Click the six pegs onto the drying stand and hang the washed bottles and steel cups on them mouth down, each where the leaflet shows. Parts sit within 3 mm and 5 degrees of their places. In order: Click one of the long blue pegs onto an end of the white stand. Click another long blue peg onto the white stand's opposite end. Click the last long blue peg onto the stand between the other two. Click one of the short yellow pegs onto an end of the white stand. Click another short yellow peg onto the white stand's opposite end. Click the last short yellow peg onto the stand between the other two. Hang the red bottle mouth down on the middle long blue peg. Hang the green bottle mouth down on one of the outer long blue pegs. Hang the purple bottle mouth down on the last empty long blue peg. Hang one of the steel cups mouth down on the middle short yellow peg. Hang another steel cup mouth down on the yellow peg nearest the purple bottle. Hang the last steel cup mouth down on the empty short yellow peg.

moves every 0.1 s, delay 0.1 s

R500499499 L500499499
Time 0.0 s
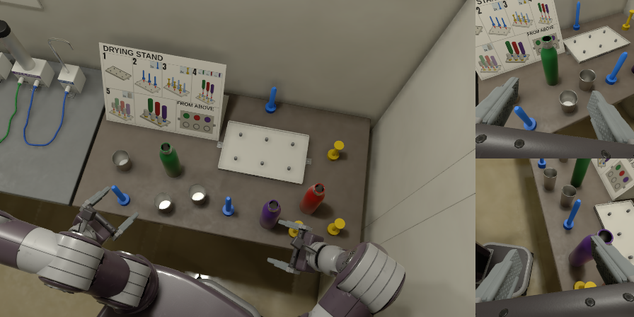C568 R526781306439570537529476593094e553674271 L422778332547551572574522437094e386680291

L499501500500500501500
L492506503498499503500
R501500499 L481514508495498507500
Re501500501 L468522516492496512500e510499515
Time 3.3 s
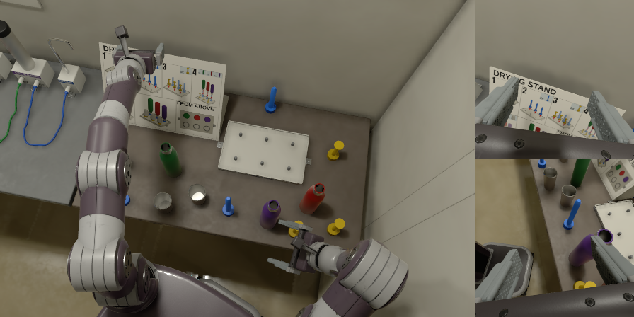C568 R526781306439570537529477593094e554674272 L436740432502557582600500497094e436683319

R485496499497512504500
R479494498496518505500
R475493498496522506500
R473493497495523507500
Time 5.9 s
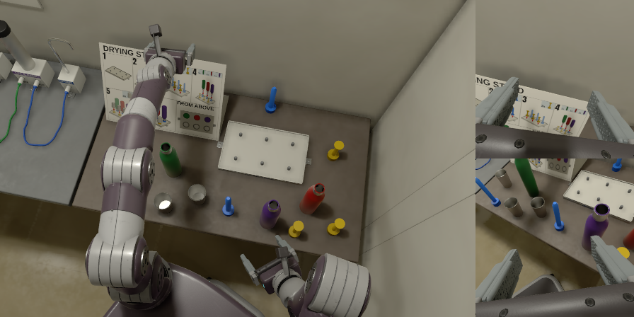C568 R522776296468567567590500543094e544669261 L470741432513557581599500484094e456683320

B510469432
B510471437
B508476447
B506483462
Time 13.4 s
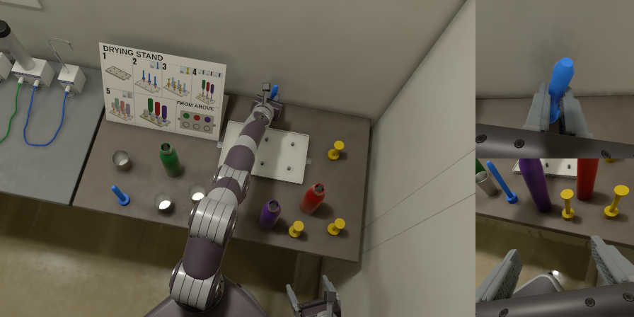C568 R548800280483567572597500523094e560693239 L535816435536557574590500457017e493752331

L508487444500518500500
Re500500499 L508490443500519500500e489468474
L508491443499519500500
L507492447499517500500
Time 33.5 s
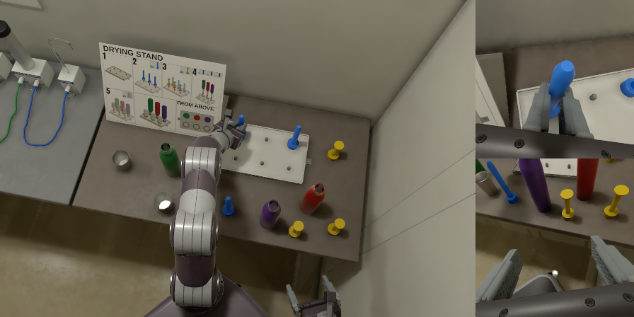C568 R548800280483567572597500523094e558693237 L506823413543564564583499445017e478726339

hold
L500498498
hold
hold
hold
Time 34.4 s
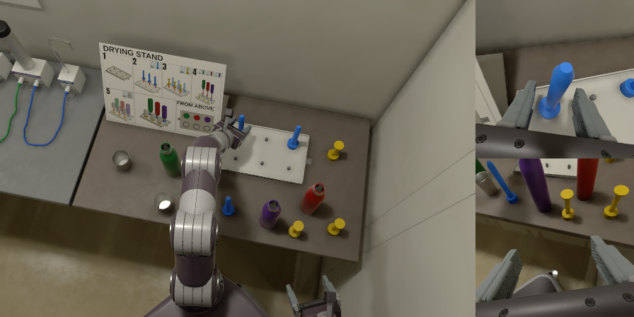C568 R548800279483567572597500523094e558693237 L506822413543564564583500445050e478726339

hold
L500499499500500500500
hold
hold
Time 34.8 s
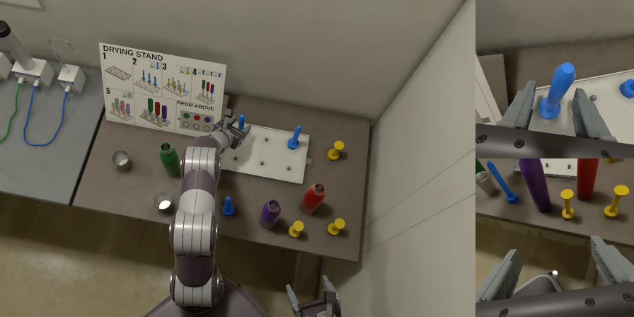C568 R548800280483567572597500523094e558693237 L506822413543563564583500445050e478726339

L498496495
L493489487
L487482478500501500500
L483477467500503501500
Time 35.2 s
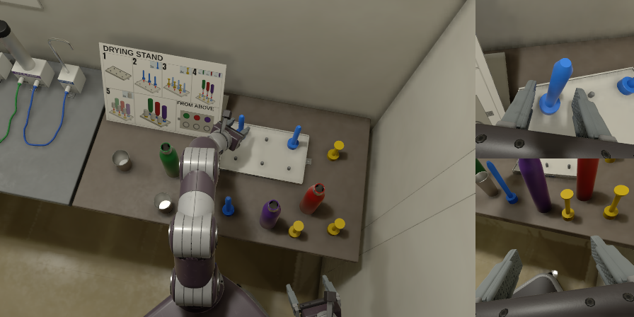C568 R548800280483567572597500523094e558693237 L502817407543563564583500444050e476722335

L481477459499506501500
L482482454498509502500
L484487452498510502500
L485491450498510502500
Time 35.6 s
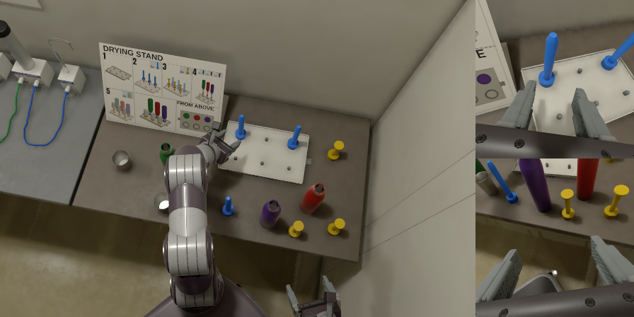C568 R548800279483567572597500523094e558693237 L495810388549566558576501435050e470710326

L486493449498510502500
L486494448498510502500
L486494448497510502500
L486494448497511502500
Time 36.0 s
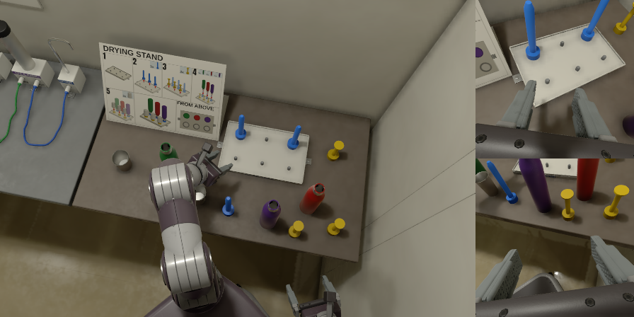C568 R548800279483567572597500523094e558693237 L488807367554569549566501425050e464703317

L485494448498511502500
L485494448498510502500
L487495450497510502500
L490498453497510502500
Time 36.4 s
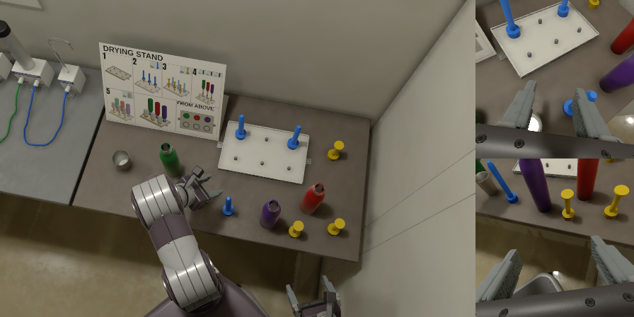C568 R548800279483567572597500523094e558693237 L482805346558571539555501416050e458698308

L494502462498508502500
L503509477498506501500
L508512489498505501500
L506508496
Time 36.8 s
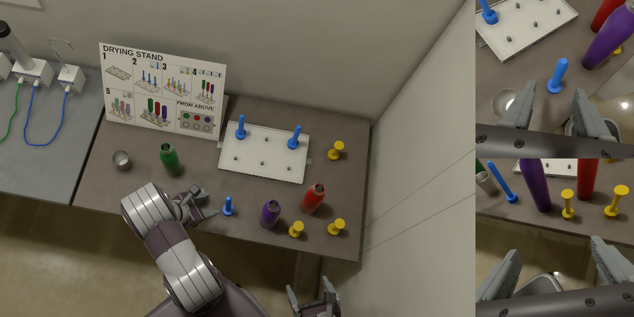C568 R548800279483567572597500523094e558693237 L483809337560573533548500412050e455698306

hold
hold
L505504501500500500520
L510509505
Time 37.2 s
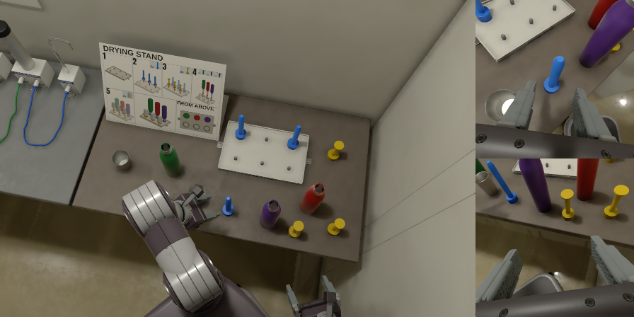C568 R548800279483567572597500523094e558693237 L484810338560573532548500412068e456699307

L515514508
L517517509
L517518508
L516516506
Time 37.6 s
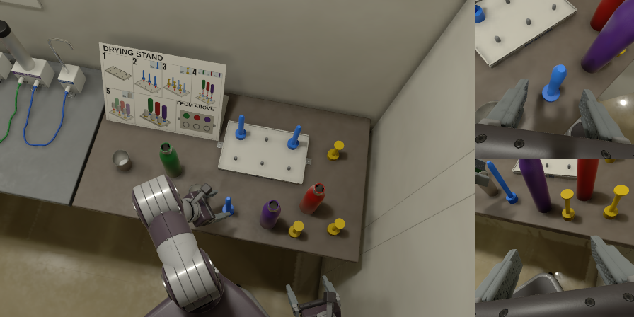C568 R548800279483567572597500523094e558693237 L491817341560573532547499412070e459706313

L513512505
L509508503
L505504501
hold
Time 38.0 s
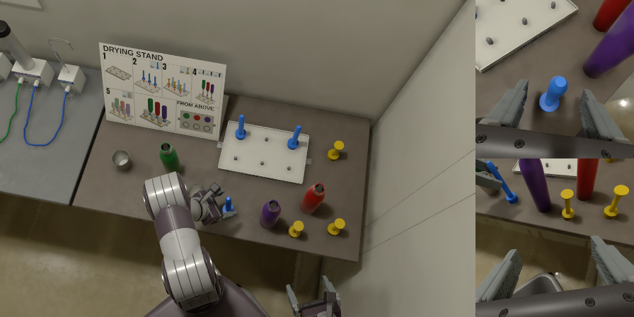C568 R548800279483567572597500523094e558693237 L495821343560573532548500412070e462710316

hold
hold
L500499499500500500460
L500499499500500500460
L500500499500500500460
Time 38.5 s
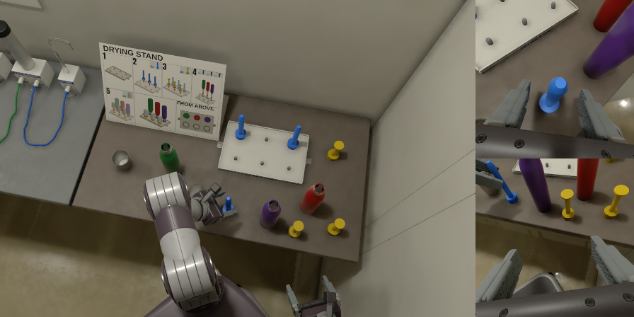C568 R548800279483567572597500523094e558693237 L495821343560573532548500412024e462710316

L500500499500500500466
hold
hold
L501492501
L503479505
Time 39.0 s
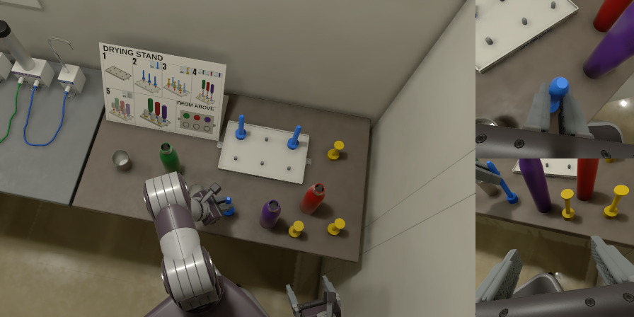C568 R548800279483567572597500523094e558693237 L495821343560573532548500412017e462709315

L509472515501499500500
L517473529501497500500
L523480542500495499500
L526487548500494499500
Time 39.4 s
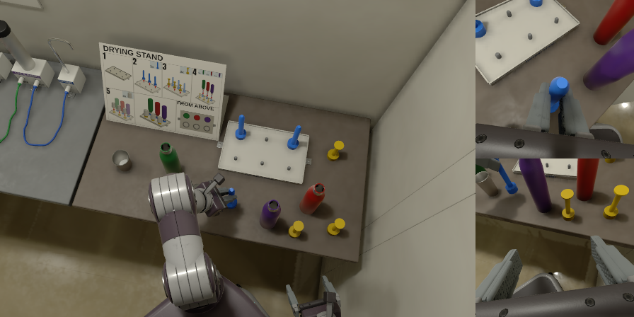C568 R548800279483567572597500523094e558693237 L500811352558574534550500414017e470701315

L526492549501493499500
L526492550501493500500
L526492550501493500500
L526492549501494500500
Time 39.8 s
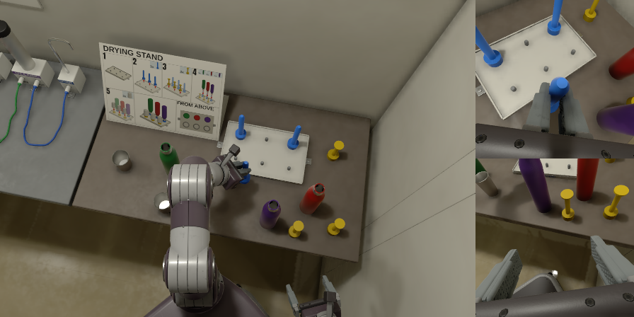C568 R548800280483567572597500523094e558693237 L511808373555574539558499418017e478703322

L526493549501494500500
L525493550501493500500
L524494548501493499500
L522496543501494499500
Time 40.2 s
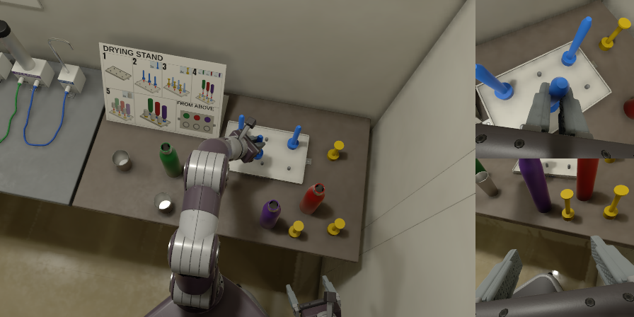C568 R548800280483567572597500523094e558693237 L524805397551574544566499425017e485707330

L517501534501495500500
L511509523501496500500
L506510513
L502505505501499500500
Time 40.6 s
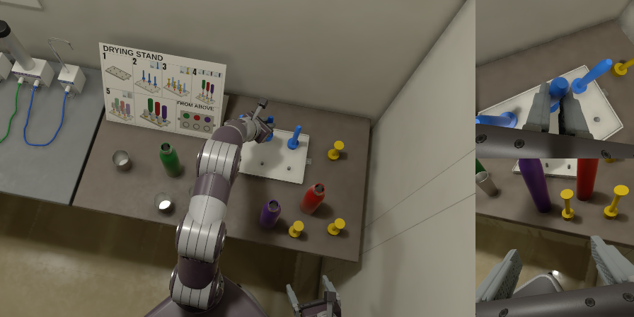C568 R548800280483567572597500523094e558693237 L530808408549573547570499428017e490713336

hold
hold
L498506498
L498514498
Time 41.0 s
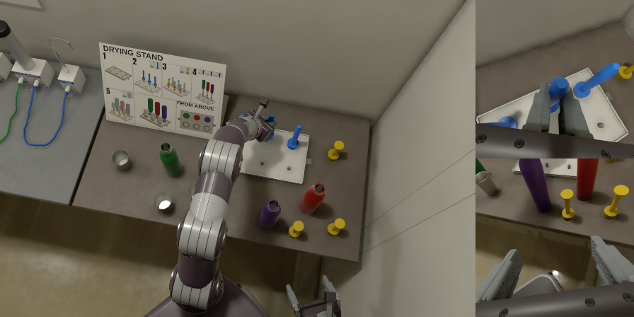C568 R548800279483567572597500523094e558693237 L530809408549573548570500428017e490714337

L498517498
L499514498
L499512497
L499510497
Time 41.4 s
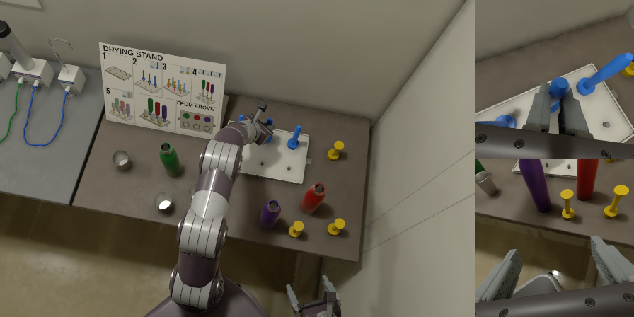C568 R548800280483567572597500523094e558693237 L529816408549573548570500428017e490719338

L499510498
L499513498
L500516499
L500519499498499501500
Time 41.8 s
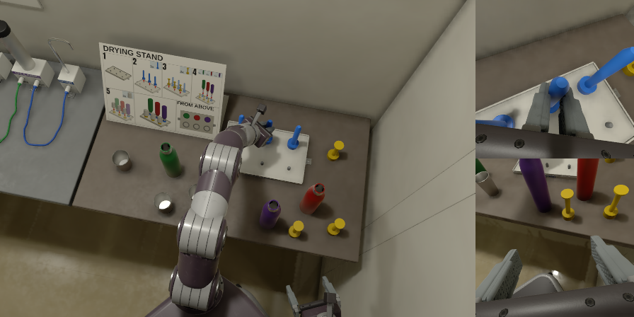C568 R548800279483567572597500523094e558693237 L529818407550572549570500428017e490722339

L500517499
hold
hold
hold
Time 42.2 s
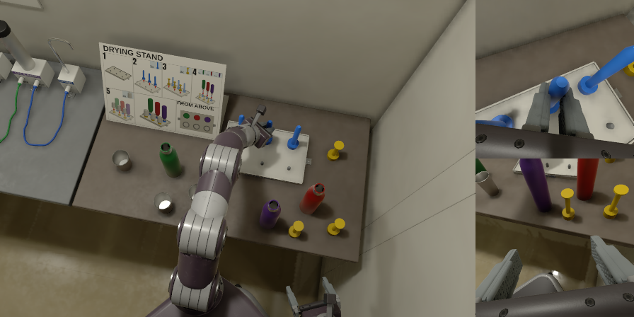C568 R548800279483567572597500523094e559693237 L529818408550572549570500429017e490722339

L499512498498500501500
L499507498499500501500
L499502498
L499497498500500500500
L499496498
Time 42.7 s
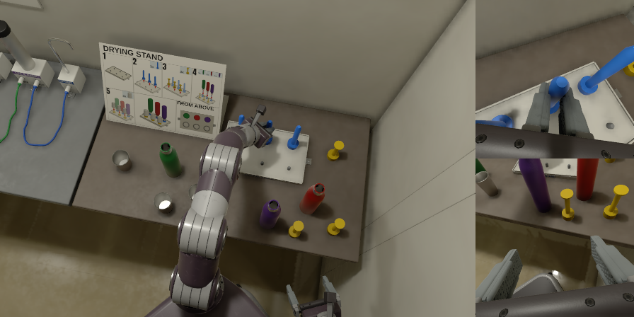C568 R548800280483567572597500523094e558693237 L529818408550572549570500429017e490721338

hold
hold
hold
L500498498
